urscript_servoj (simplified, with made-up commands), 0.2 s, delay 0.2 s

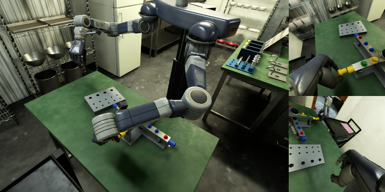R joints 58 74 -69 92 87 -76 -21, 517 -217 1057, 0 0 -100, 64 77 0, 21, tips 15 22 124, 15 72 125, 6 44 74, -10 40 66, -21 39 60. L joints 41 77 -83 49 104 -89 -51, 535 272 949, -40 8 -91, -40 88 25, 7, tips 19 -31 124, 15 -61 125, 7 -45 63, -11 -43 56, -22 -42 51. Torso joints 623. Base. Camera 659 656 1527, -43 -63 -64, -85 52 6
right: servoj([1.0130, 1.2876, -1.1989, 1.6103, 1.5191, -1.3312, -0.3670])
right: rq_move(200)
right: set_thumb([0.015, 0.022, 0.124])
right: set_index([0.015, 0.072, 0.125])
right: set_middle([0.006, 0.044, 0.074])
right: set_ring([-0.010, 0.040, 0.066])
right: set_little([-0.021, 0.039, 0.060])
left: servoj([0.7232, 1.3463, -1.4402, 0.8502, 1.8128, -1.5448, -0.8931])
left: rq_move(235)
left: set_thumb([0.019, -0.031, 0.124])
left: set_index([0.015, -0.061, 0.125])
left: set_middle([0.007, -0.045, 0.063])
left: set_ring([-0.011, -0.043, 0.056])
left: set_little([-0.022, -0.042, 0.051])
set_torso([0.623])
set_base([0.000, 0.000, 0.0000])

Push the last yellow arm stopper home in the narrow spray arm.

right: rq_move(201)
right: set_index([0.015, 0.071, 0.125])
right: set_ring([-0.010, 0.040, 0.065])
left: servoj([0.7219, 1.3424, -1.4414, 0.8522, 1.8104, -1.5455, -0.8986])
left: rq_move(255)
left: set_thumb([0.020, -0.063, 0.110])
left: set_index([0.021, -0.030, 0.110])
left: set_ring([-0.011, -0.044, 0.055])
left: set_little([-0.021, -0.041, 0.051])
set_base([0.000, 0.000, -0.0003])
